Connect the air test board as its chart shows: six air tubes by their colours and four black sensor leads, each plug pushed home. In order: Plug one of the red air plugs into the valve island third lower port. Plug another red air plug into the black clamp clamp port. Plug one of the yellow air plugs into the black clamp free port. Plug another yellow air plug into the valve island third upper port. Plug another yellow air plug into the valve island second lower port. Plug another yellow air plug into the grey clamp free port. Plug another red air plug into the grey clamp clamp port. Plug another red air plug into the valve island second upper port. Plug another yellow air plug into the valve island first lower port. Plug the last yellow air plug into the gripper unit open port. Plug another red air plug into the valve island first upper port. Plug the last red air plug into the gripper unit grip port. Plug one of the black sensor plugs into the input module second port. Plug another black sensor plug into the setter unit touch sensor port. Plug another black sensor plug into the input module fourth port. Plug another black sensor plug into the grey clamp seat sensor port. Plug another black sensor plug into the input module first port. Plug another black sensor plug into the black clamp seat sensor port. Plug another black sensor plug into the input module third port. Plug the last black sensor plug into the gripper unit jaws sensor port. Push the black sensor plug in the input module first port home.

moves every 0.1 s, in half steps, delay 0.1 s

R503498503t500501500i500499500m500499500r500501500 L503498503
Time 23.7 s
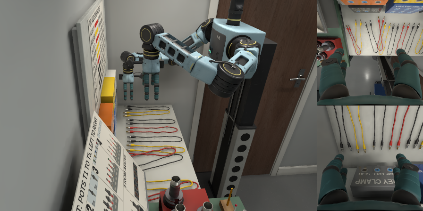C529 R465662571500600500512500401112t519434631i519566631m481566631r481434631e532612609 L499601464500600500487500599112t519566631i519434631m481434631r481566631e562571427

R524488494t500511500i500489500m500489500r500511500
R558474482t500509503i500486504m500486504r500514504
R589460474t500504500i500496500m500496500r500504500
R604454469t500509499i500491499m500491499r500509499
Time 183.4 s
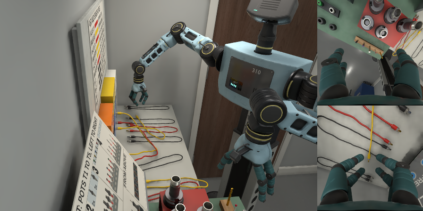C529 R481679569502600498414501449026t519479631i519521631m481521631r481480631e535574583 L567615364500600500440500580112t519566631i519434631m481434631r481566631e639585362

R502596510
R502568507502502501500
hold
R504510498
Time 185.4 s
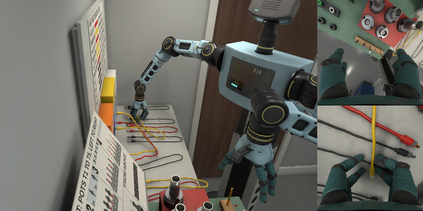C529 R482706571500600498410499457026t519479631i519521631m481521630r481480630e526589577 L567615363500600500440500580112t519566631i519434631m481434631r481566631e639585362

R501510498t500506498i500490497m500491497r500509498
R500512497t500511496i500482494m500483494r500517494
R497512497t500512496i500481493m500480493r500520493
Rt500495502i500507502m500506502r500497502
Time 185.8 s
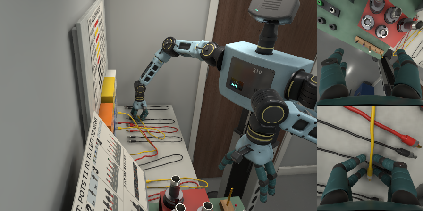C529 R482706571501600499410500457004t519488628i519508627m481511628r481486628e526590576 L567615364500600500440500580112t519566631i519434631m481434631r481566631e639585362

Rt500498503i500503504m500507503
Rt500497502i500502502m500501502r500499502
Rt500505499i500489497m500491498r500509498
Rt500511495i500482491m500482492r500518493
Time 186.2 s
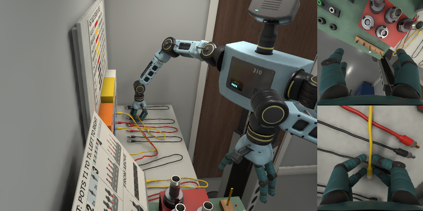C529 R481706571501600498410500457011t519485630i519512630m481514629r481484629e526590576 L567615363500600500440500580112t519566631i519434631m481434631r481566631e639585362

Rt500512495i500482491m500481492r500520492
Rt500510496i500485492
hold
Rm500484493
R498506499
R498502499
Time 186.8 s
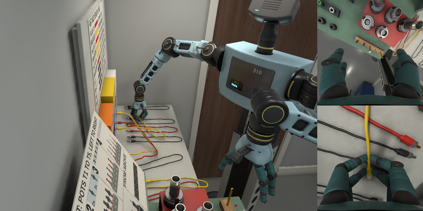C529 R482706571501600499410500457003t518488629i519507628m481510628r481486628e526590576 L567615363500600500440500580112t519566631i519434631m481434631r481566631e639585362

R498498499
R498492499
R501482498
R503468500m500483492
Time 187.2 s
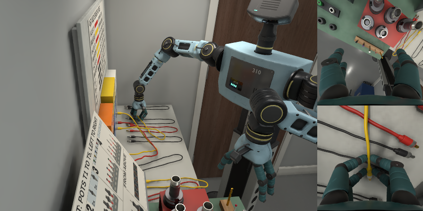C529 R481706570501600498410500457003t518488629i519507628m481510629r481486629e526589576 L567615364500600500440500580112t519566631i519434631m481434631r481566631e639585362

R504464498
hold
R503488500t500510496
hold
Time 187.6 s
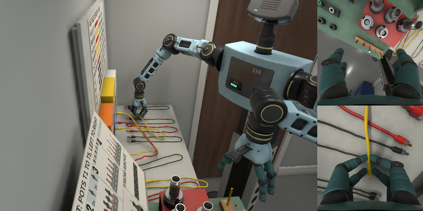C529 R482701570501600498410500457003t518488629i519507628m481511629r481486629e528585578 L567615364500600500440500580112t519566631i519434631m481434631r481566631e639585362

hold
hold
hold
R503458500500492500500t500513495i500481490m500479490r500522490
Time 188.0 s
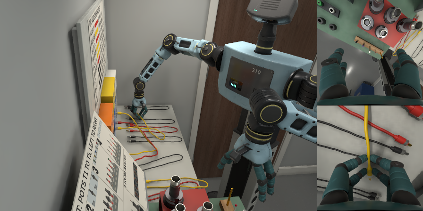C529 R481701570501600497410500457003t518488629i519507628m481511629r481486629e528585578 L567615364500600500440500580112t519566631i519434631m481434631r481566631e639585362

R503418497500484500500t500515493i500478487m500476486r500526487
R503386497502466501500t500516493i500477486m500475486r500527486
R507380495502450501500t500516492i500476486m500474485r500527485
R507392492503430503500
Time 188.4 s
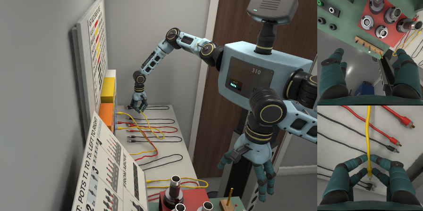C529 R481685570500600498418499442002t518488629i519507628m481510629r481487629e534575582 L567615364500600500440500580112t519566631i519434631m481434631r481566631e639585362

R506410490503412503500e542456518
R505432488505402504500e535472515
R501450487503398503500
R489472488502398504500
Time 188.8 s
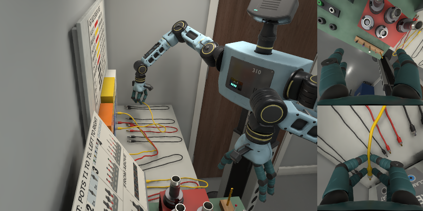C529 R482672568498600500460500408002t518488629i519507628m481510629r481487629e540568585 L567615364500600500440500580112t519566631i519434631m481434631r481566631e639585362

R472490486502404504500
R455516485502430504500
R444534485500456503500
R441538488500478503500
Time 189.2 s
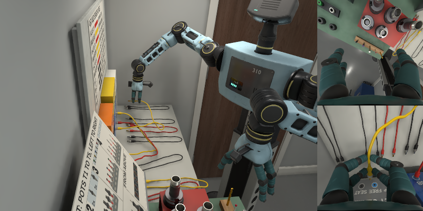C529 R476672566496600500502500400002t518488629i519507628m481510629r481487629e538570585 L567615364500600500440500580112t519566631i519434631m481434631r481566631e639585362

R444532491
R453522493502496501500
R460512494
R474506496
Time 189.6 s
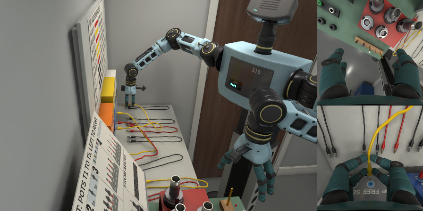C529 R467678564496600499510500400002t519488629i519507628m481510629r481487629e531578581 L566615364500600500440500580112t519566631i519434631m481434631r481566631e639585362

hold
hold
hold
hold
hold
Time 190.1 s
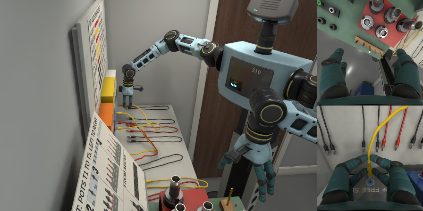C529 R464678564496600500510500400002t519488629i519507628m481510629r481487629e529581579 L567615364500600500440500580112t519566631i519434631m481434631r481566631e639585362

hold
R498498499499500502500
R494498498499502502500
R491500498500502503500
R489500498
R489502498
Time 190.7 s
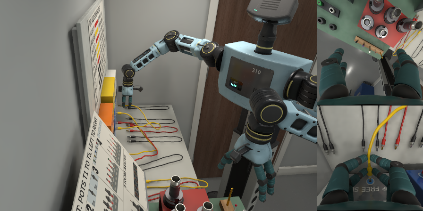C529 R463679564495600500509500400002t519488629i519507628m481510629r481487629e528582579 L567615364500600500440500580112t519566631i519434631m481434631r481566631e639585362

R489502498
R491502498
R493500499
R496500499
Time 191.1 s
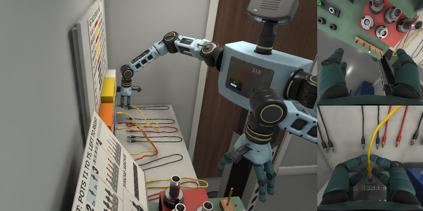C529 R461679563495600500509500400002t519488629i519507628m481510629r481487629e527583578 L567615364500600500440500580112t519566631i519434631m481434631r481566631e639585362

hold
hold
R497500500i500477486m500475486r500526486
R496500499t500515493i500478487m500476487r500525487
R494500500i500479488m500477488r500524488
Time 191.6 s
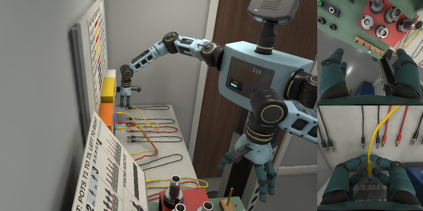C529 R460679563494600500509500400002t519488629i519507628m481510629r481487629e527584577 L567615364500600500440500580112t519566631i519434631m481434631r481566631e639585362

R490500499t500514494m500478488r500523488
R489500498i500480489
R486500498r500522489
R483502498m500478489
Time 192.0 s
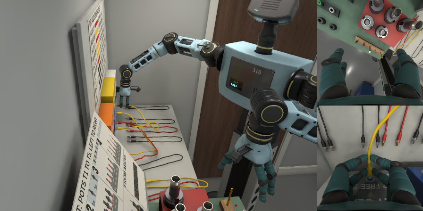C529 R459679563495600500509500400003t519488629i519507628m481511629r481487629e526584577 L567615364500600500440500580112t519566631i519434631m481434631r481566631e639585362

R481502497
R479502497t500513494m500479489
R479502497i500481489
R480502498
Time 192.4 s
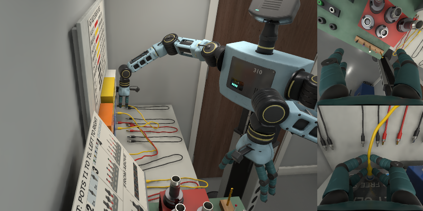C529 R458679563495600500509500400003t519488629i519507629m481511629r481487629e525586576 L567615364500600500440500580112t519566631i519434631m481434631r481566631e639585362

hold
hold
hold
hold
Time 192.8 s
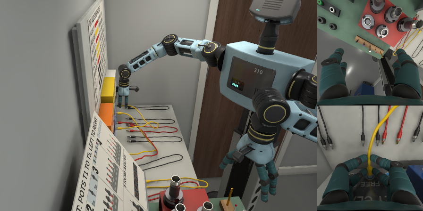C529 R458679563495600500509501400003t519488629i519507629m481511629r481487629e524586575 L568615364500600500440500580112t519566631i519434631m481434631r481566631e639585362

R493500499t500512495i500483491m500481490r500520491
R503498500t500505498i500493497m500491496r500510496
R504500501500500500500t500495501i500507501m500504500r500498500
R504496501t500491502i500513503m500510502r500493502
R510484501t500490502i500515503m500511502r500492502
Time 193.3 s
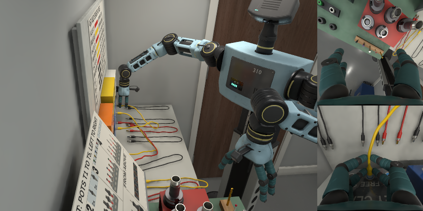C529 R458679563495600500509501400007t519487629i519509629m481512629r481485630e525585576 L567615364500600500440500580112t519566631i519434631m481434631r481566631e639585362

R523470499t500494502i500512502r500493502
R536460489t500498500i500505500m500504500r500497500
R545458470500502497500i500501500m500501500
R546472447498508493500
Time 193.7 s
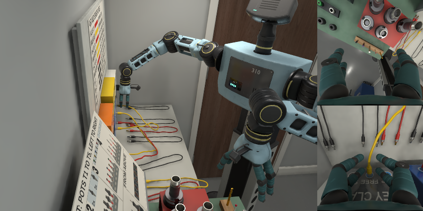C529 R461674562495600500509501400027t519479631i519522631m481521631r481479631e529580579 L567615364500600500440500580112t519566631i519434631m481434631r481566631e639585362

R547490432499512489500i500499500m500499500
R537524437501512487500
R528552450499508489500
R517574472
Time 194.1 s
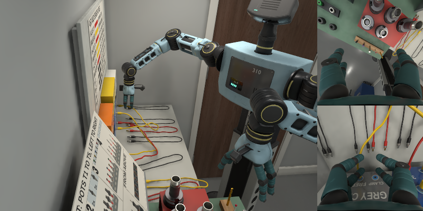C529 R468674552500600501502501400026t519479631i519521631m481521631r481479631e528581578 L567615364500600500440500580112t519566631i519434631m481434631r481566631e639585362

R511584488
R505588497
R504584501
R503558500
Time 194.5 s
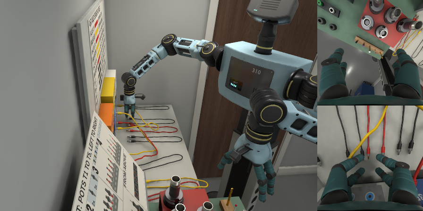C529 R470687549503600500501500400026t519479631i519521631m481520631r481479631e525587575 L567615364500600500440500580112t519566631i519434631m481434631r481566631e639585362

R504530501
Rr500501500
Rt500501500
hold
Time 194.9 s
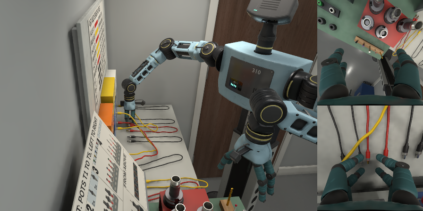C529 R470694549503600500501500400026t519479631i519521631m481520631r481479631e523591573 L567615364500600500440500580112t519566631i519434631m481434631r481566631e639585362

hold
R516512500500502500500
R530526499500504500500
R538536499500506500500
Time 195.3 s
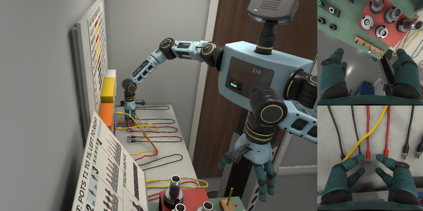C529 R470695549503600500501500400025t519480631i519521631m481520631r481480631e523591573 L567615364500600500440500580112t519566631i519434631m481434631r481566631e639585362

R538538499t500500501
R530538499499504502500
R520536502
R510532501
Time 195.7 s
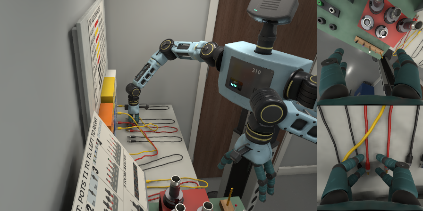C529 R476701549503600500499500400025t519480632i519521631m481520631r481480631e523592573 L567615364500600500440500580112t519566631i519434631m481434631r481566631e639585362

R506528500
R503520500
Rt500499499
hold
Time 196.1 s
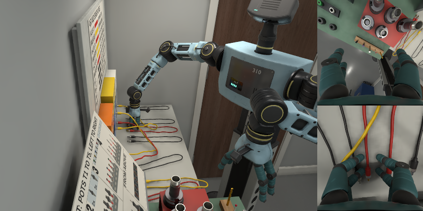C529 R477705549502600500498500400025t519480632i519521631m481520631r481480631e523595572 L567615364500600500440500580112t519566631i519434631m481434631r481566631e639585362

hold
Rr500500501
Rm500501501
R503512503
R502512507t500501500
R503512508
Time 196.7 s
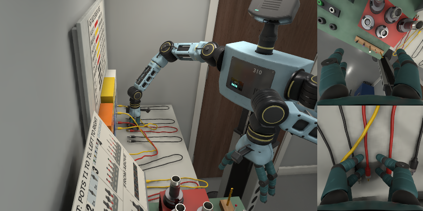C529 R477706549501600500498500400026t519479631i519521631m481520631r481480631e523594572 L567615363500600500440500580112t519566631i519434631m481434631r481566631e639585362

Rm500501501r500499501
Rt500510500i500495500m500491500r500504500
Rm500490500
Rt500504500i500495500
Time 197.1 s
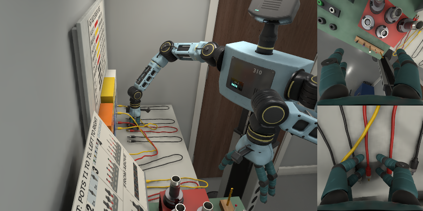C529 R477705549501600500498500400023t519481631i519521631m481521631r481481631e523594572 L567616363500600500440500580112t519566631i519434631m481434631r481566631e639585362

R502514507t500503500i500495500m500494500r500504500
Ri500495500m500494500r500504500
Ri500495500r500504500
Rr500504500
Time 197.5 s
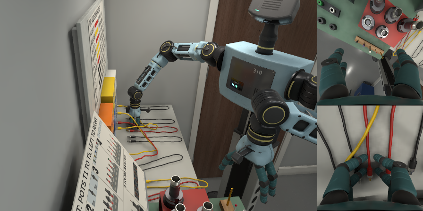C529 R477705549501600499498499400009t519488631i519514631m481519632r481485631e523594572 L567616363500600500440500580112t519566631i519434631m481434631r481566631e639585362

hold
hold
hold
Rt500502499i500496498m500495498r500503499
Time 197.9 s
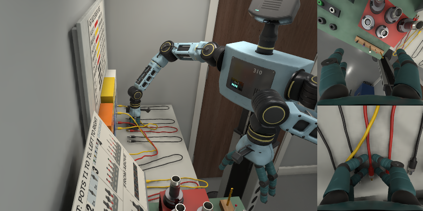C529 R477705549501600498498498400006t519489631i519511631m481519632r481488631e523594572 L567616363500600500440500580112t519566631i519434631m481434631r481566631e639585362

Rt500508497i500488495m500486495r500511496
R502512510t500513494i500481490m500478491r500519491
R503506508t500513494i500480489m500476490r500520490
R503500505
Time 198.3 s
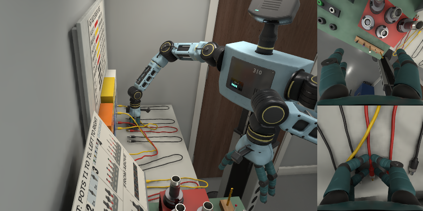C529 R477706549501600499498499400001t519491630i519509630m481516630r481491630e523594572 L567615363500600500440500580112t519566631i519434631m481434631r481566631e639585362

R503494505
R502484504
R503470503
R503466500
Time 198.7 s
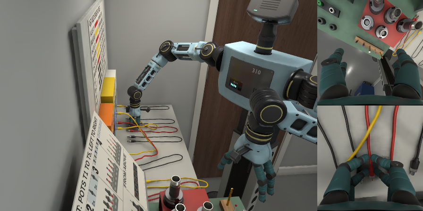C529 R477705550502600500498500400001t519491630i519508630m481515630r481491630e523594573 L566615364500600500440500580112t519566631i519434631m481434631r481566631e639585362

hold
R501488498
hold
hold
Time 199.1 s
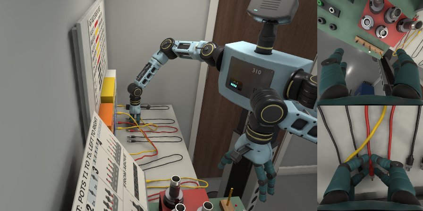C529 R477701550502600500498500400001t519491630i519508630m481515630r481491630e524591574 L567615364500600500440500580112t519566631i519434631m481434631r481566631e639585362

hold
R496470505500498500500t500515492i500477487m500476488r500522488
R489440506500496503500t500517490i500473483m500472485r500526484
R481420510500494506500t500518490m500471485
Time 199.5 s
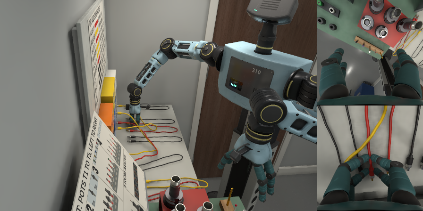C529 R477698550502600500498500400000t519491630i519508630m481515630r481491630e525588575 L567615364500600500440500580112t519566631i519434631m481434631r481566631e639585362

R476416509500492506500i500473483
R471420506499492504500
R468428504499492504500m500471484
R463444502
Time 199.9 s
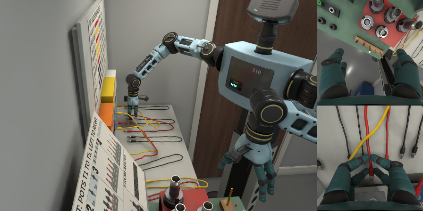C529 R472684552499600500503500400000t519491630i519508630m481514630r481491630e528582578 L567615364500600500440500580112t519566631i519434631m481434631r481566631e639585362

R465460501
R475476502
hold
hold
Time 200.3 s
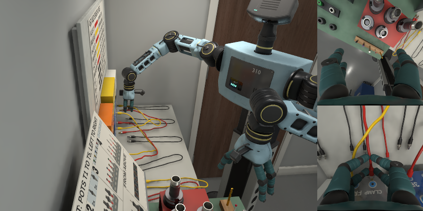C529 R466678552498600499504499400000t519491630i519508630m481514630r481491630e527582578 L567615364500600500440500580112t519566631i519434631m481434631r481566631e639585362

hold
hold
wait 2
R498500499
R494500498
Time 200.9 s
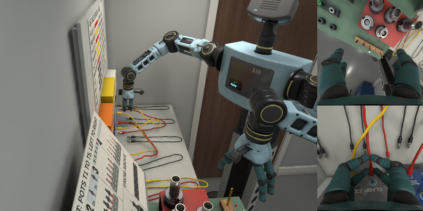C529 R466678552498600499504500400000t519491630i519508630m481514630r481491630e527582578 L567615364500600500440500580112t519566631i519434631m481434631r481566631e639585362

R490500496
R489498498502502501500
R489500498
R489502498
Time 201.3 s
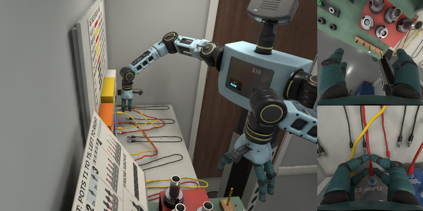C529 R464678552498600500504500400000t519491630i519508630m481514630r481491630e526583577 L567615364500600500440500580112t519566631i519434631m481434631r481566631e639585362

R490502499500500500500
R490502499
R493500499
hold
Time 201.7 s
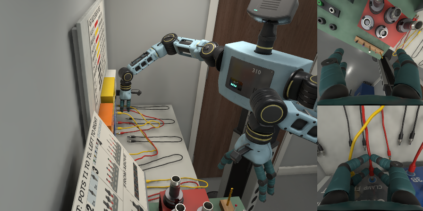C529 R462679551498600500504500400000t519491630i519508630m481515630r481491630e525585576 L567615364500600500440500580112t519566631i519434631m481434631r481566631e639585362

hold
hold
hold
hold
